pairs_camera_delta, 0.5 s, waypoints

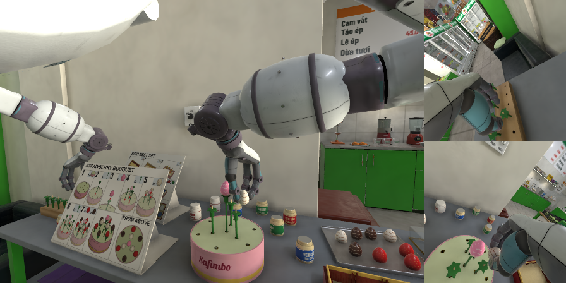R 87 149 590, 1 99 11, 77 -8 63, 21, tips 21 36 153, 34 76 154, 9 79 154. L -643 210 966, 1 100 -8, 99 -2 -12, 31, tips 21 -32 153, 34 -84 155, 9 -84 155. Base. Camera 417, -2 -100 -9

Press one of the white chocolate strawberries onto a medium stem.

R: position x=-22 y=+3 z=-8 rotation rx=-0.7 ry=+0.0 rz=+0.1 grip=-15 thumb thumb_x=+2 thumb_y=+14 thumb_z=-4 index index_x=-1 index_y=-7 index_z=-2 middle middle_x=-1 middle_y=-6 middle_z=-3 | L: position x=+0 y=+1 z=+0 grip=-1 thumb thumb_x=+0 thumb_y=+0 thumb_z=+0 index index_x=+0 index_y=+0 index_z=+0 middle middle_x=+0 middle_y=+0 middle_z=+0 | base forward=+0 left=+0 turn_left=+0.0
